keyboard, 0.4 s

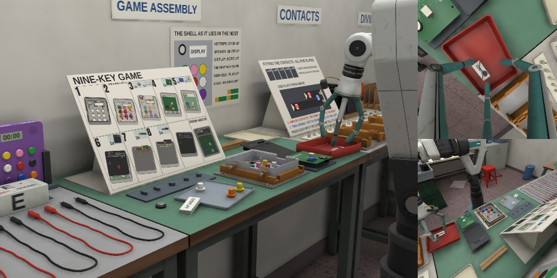R 396 327 1458, -14 98 16, 35 -10 93, 72, tips 0 -43 199, 36 21 200, -37 21 200. Camera 1151, 0 22 98, 100 -1 0

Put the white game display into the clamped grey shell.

> a43 r34 s53 k3 e20 z2
